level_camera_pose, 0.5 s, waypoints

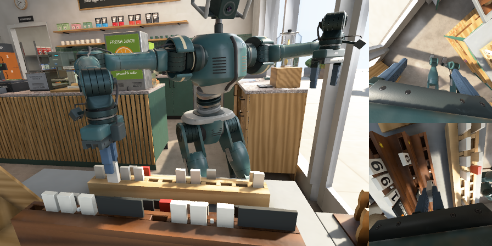R -195 246 440, 0 100 0, 16 0 99, 11. L 518 108 750, 0 100 0, -91 0 -42, 110. Base. Camera 414, -1 30 95, 100 5 0
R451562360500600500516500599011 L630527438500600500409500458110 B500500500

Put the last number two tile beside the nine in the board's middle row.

R438560349500600500516500599000
